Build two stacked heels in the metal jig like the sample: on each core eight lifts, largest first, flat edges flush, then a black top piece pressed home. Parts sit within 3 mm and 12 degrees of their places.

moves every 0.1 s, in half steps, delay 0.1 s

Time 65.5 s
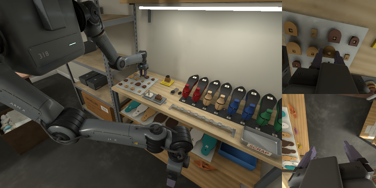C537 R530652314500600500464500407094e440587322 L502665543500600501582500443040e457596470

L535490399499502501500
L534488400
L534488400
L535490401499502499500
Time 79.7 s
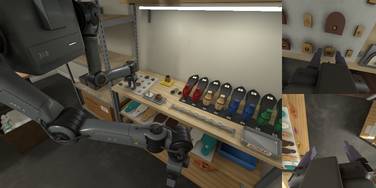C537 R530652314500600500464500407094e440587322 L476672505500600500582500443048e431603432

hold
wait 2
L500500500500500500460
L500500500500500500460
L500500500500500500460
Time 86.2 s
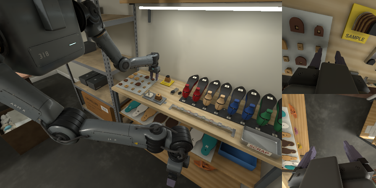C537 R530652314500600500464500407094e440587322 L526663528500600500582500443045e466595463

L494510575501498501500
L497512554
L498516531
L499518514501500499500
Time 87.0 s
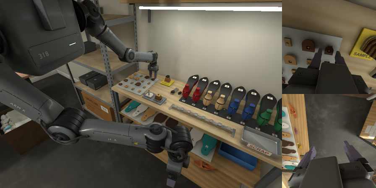C537 R530652314500600500464500407094e440587322 L525669544500600500582500443045e474585477

hold
hold
hold
L500510500500498500500
L500520500
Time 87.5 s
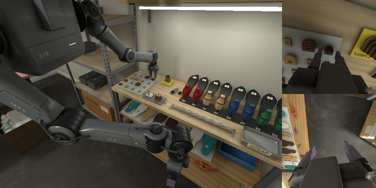C537 R530652314500600500464500407094e440587322 L525669544500600500582500443045e474585477

L500520500
L500516500
L500510500
hold
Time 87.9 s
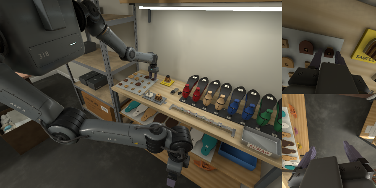C537 R530652314500600500464500407094e440587322 L525673543500600500583500444045e475583478

hold
L500500500500500500460
L500500500500500500460
L500500500500500500460
hold
L500500500500500500468
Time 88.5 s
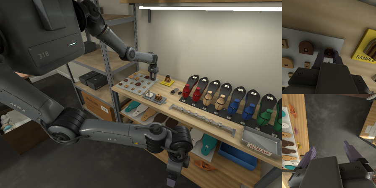C537 R530652314500600500464500407094e440587322 L525673543500600500583500444031e475583478

hold
L500498500
L500488500
L500478497
L502472487
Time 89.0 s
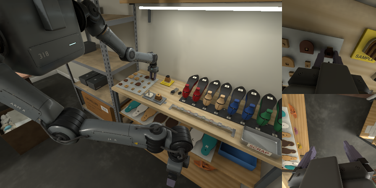C537 R530652314500600500464500407094e440587322 L525672543500600500583500444031e475584478

L502472472
L502478442
L505484415
L505488401499502501500
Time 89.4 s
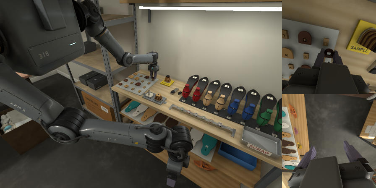C537 R530652314500600500464500407094e440587322 L526666534500600501583500444031e471590470

L505486401
L507486403500502500500
L505486401500504500500
L505486401
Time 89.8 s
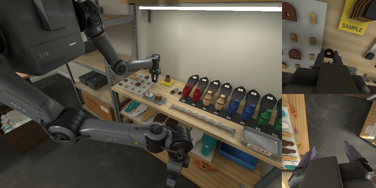C537 R530652314500600500464500407094e440587322 L527662512500600501582500443031e461598458

L507486403497502500500
L507486403
L505488401500502500500
L505490401500504500500
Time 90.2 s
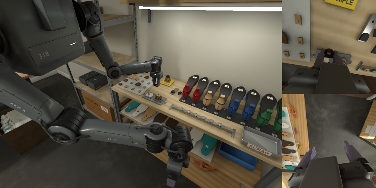C537 R530652314500600500464500407094e440587322 L528659490500600500581500441031e453601452

L505492404
L506496414
L506500425499502501500
L505500442
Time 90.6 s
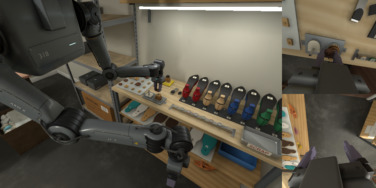C537 R530652314500600500464500407094e440587322 L530658470500600500580500440031e447603450

L504502462
L502506482
L500508494
L500510500
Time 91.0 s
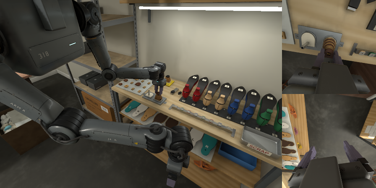C537 R530652314500600500464500407094e440587322 L530659462500600500580500439031e447603449

L499512501
L500508500
hold
hold
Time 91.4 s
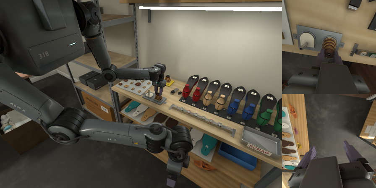C537 R530652314500600500464500407094e440587322 L530661462500600500580500439031e447603447

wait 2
L500504500
L500508500
L500506500
hold
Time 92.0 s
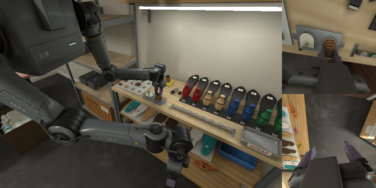C537 R530652314500600500464500407094e440587322 L530662462500600500580500440031e447603446

hold
L500502500500500500535
hold
hold
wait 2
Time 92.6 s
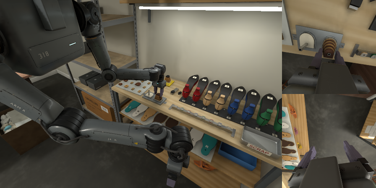C537 R530652314500600500464500407094e440587322 L530662462500600500580500440049e447603446

hold
L500492500
L501482501
L495476510
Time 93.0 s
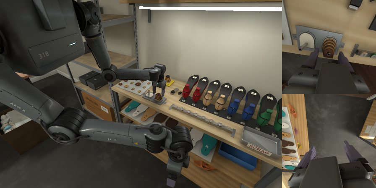C537 R530652314500600500464500407094e440587322 L530661462500600500580500440066e447603446

L485474522
L469484544
L455496570
L444506585500498500500
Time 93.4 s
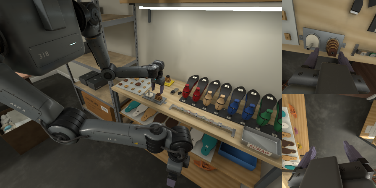C537 R530652314500600500464500407094e440587322 L527656468500600500580500440066e444603451

L440508592
L440508592
L443508592
L443510592500498500500
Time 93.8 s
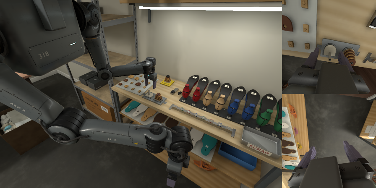C537 R530652314500600500464500407094e440587322 L514658487500600500580500440066e437604451

L441510590
L441510590503498500500
L441510590
L441510590501498501500
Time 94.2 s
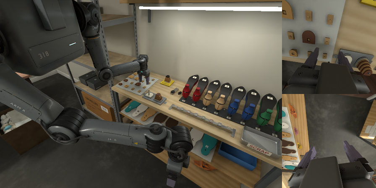C537 R530652314500600500464500407094e440587322 L501660508500600500581500441066e437604450

L443508589
L443508592500498500500
L443510592
L443510589
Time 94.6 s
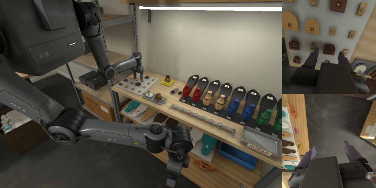C537 R530652314500600500464500407094e440587322 L487662528500600499582500442066e441603454

L441508590503498500500
L444508588e521482556
L449508581e519478558
L460508563
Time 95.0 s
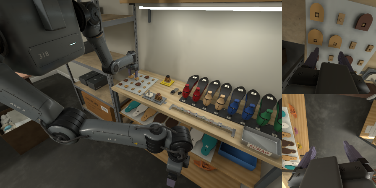C537 R530652314500600500464500407094e440587322 L475664548500600500582500443066e446600465

L471514542
L485518522
L495516507
L499512501
